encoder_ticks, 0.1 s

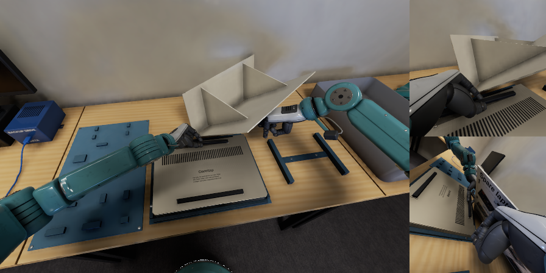R joints 60 46 -47 90 92 -65 -44, 550 -188 97, 4 13 -99, 31 94 14, 0, tips 21 44 80, 17 48 124, 6 44 75. L joints 45 34 -59 106 17 -45 90, 550 38 46, 13 -67 -73, -99 -14 -5, 1, tips 15 -35 124, 16 -57 125, 7 -45 62. Torso joints 225. Base. Camera 179 3 529, 63 3 -77, 4 -100 0
2732,2566,1510,3075,3096,1305,1543,0,21,44,80,17,48,124,6,44,75,2563,2434,1380,3256,2239,1539,3074,1,15,-35,124,16,-57,125,7,-45,62,225,0,0,2048

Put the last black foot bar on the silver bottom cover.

2733,2566,1509,3075,3095,1304,1543,0,21,44,81,17,47,125,6,44,75,2556,2431,1384,3255,2229,1537,3080,0,17,-45,121,17,-48,122,6,-45,62,225,0,0,2048
